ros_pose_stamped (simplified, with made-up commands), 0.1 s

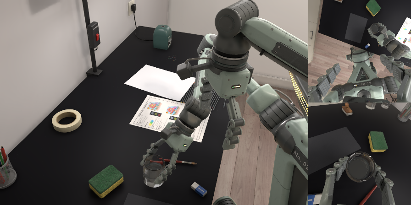R 514 -179 56, 61 20 -77, 31 -95 0, 71. L 406 -41 349, 0 0 -100, 0 -100 0, 116. Camera 643 355 764, -19 -76 -62, -97 24 1
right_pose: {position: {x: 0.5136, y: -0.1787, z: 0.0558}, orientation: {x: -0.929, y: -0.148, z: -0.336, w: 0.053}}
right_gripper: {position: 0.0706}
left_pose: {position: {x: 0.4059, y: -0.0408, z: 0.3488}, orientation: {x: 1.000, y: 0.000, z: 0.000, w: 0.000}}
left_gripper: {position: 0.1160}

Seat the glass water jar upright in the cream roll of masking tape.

right_pose: {position: {x: 0.5168, y: -0.1826, z: 0.0808}, orientation: {x: -0.929, y: -0.144, z: -0.336, w: 0.052}}
right_gripper: {position: 0.0552}
left_pose: {position: {x: 0.4055, y: -0.0406, z: 0.3490}, orientation: {x: 1.000, y: 0.000, z: 0.000, w: 0.000}}
